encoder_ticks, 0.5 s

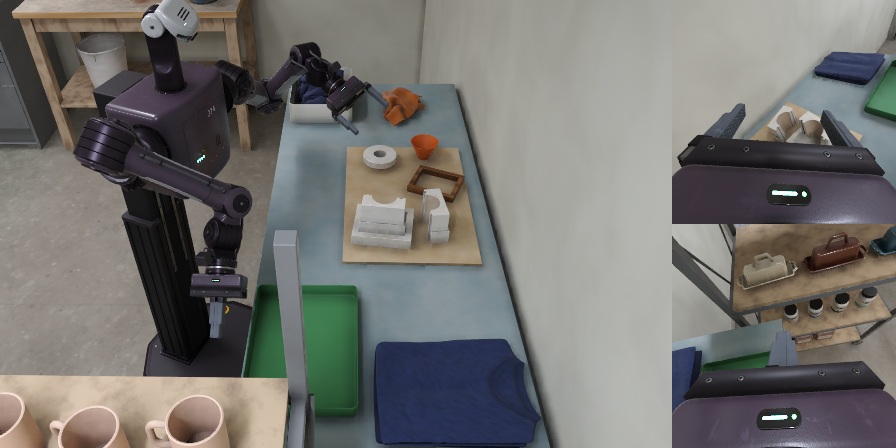R joints -32 142 17 126 -80 -17 52, 430 -456 234, 27 -73 -63, -95 -29 -8, 0. L joints -12 50 47 140 -67 -13 -114, 477 302 349, 89 -30 -34, -42 -83 -36, 110. Torso joints 765. Base. Camera 1003 -1105 1232, -31 69 -65, 92 40 -1
1687,3666,2240,3485,1136,1855,2641,0,1907,2621,2588,3637,1285,1898,755,110,765,0,0,2048

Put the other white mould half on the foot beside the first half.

1686,3667,2240,3484,1136,1855,2641,0,1907,2620,2588,3637,1285,1898,755,110,765,3,10,1992
